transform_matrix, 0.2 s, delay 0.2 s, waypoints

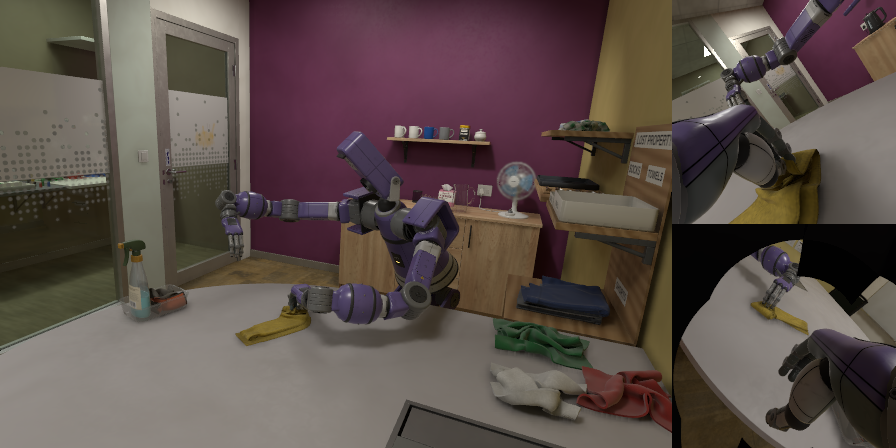R 587 -349 133, 1 8 -100, 19 98 9, 46, tips 15 16 125, 21 77 126, 4 78 126, -13 78 122. L 538 40 33, -10 -52 -85, 17 83 -53, 0, tips 10 -51 119, 23 -54 125, 4 -61 127, -13 -53 121. Base. Camera 1229 1098 617, -60 -77 -22, -79 61 4
right matrix: -0.982 0.191 0.014 0.587 0.191 0.978 0.085 -0.349 0.003 0.086 -0.996 0.133; gripper: 0.046; thumb: 0.015 0.016 0.125; index: 0.021 0.077 0.126; middle: 0.004 0.078 0.126; ring: -0.013 0.078 0.122
left matrix: -0.981 0.166 -0.098 0.538 0.193 0.834 -0.517 0.040 -0.004 -0.526 -0.850 0.033; gripper: 0.000; thumb: 0.010 -0.051 0.119; index: 0.023 -0.054 0.125; middle: 0.004 -0.061 0.127; ring: -0.013 -0.053 0.121
base: 0.000 0.000 0.000

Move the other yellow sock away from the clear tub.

right matrix: -0.979 0.202 0.014 0.587 0.203 0.976 0.078 -0.349 0.002 0.079 -0.997 0.133; gripper: 0.045; thumb: 0.015 0.017 0.125; index: 0.021 0.077 0.125; middle: 0.004 0.077 0.126
left matrix: -0.981 0.179 -0.071 0.539 0.192 0.913 -0.361 0.044 0.000 -0.368 -0.930 0.032; gripper: 0.016; thumb: 0.017 -0.030 0.125; index: 0.020 -0.062 0.125; middle: 0.005 -0.060 0.124; ring: -0.013 -0.061 0.121
